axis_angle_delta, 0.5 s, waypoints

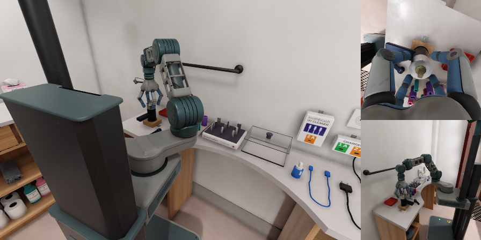R 491 262 944, 0 0 -100, 79 -61 0, 72, tips 0 -46 157, 45 0 158, 0 45 157, -45 0 157. Base. Camera -326 -308 1351, 81 36 -47, 41 -91 1

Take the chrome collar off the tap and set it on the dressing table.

position: 0.0 -0.1 -0.6; rotation: 0.50 -0.68 0.54 0.2; gripper: 6.3; thumb: 0.0 0.5 0.0; index: -0.5 0.0 0.0; middle: 0.0 -0.5 0.0; ring: 0.4 0.0 0.0
base: 0.0 0.0 0.0
